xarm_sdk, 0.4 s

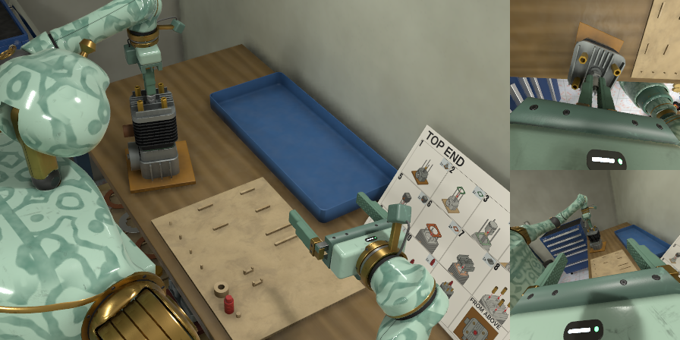R 423 -200 389, 24 97 -7, 97 -24 -9, 110. L 513 471 243, 0 0 -100, -34 -94 0, 10. Base. Camera -153 -722 1109, 49 60 -64, 77 -64 -1
right.set_servo_cartesian([422.9, -200.0, 389.0, -128.7, -83.6, 24.9])
right.set_gripper_position(850)
left.set_servo_cartesian([512.7, 471.0, 242.5, -179.8, 0.0, -19.7])
left.set_gripper_position(77)
base.move(0.0, 0.0, 0.0)

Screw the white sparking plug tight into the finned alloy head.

right.set_servo_cartesian([423.4, -199.8, 388.9, -128.8, -83.6, 25.0])
left.set_servo_cartesian([513.2, 471.1, 242.0, -179.8, 0.0, -19.7])
left.set_gripper_position(55)
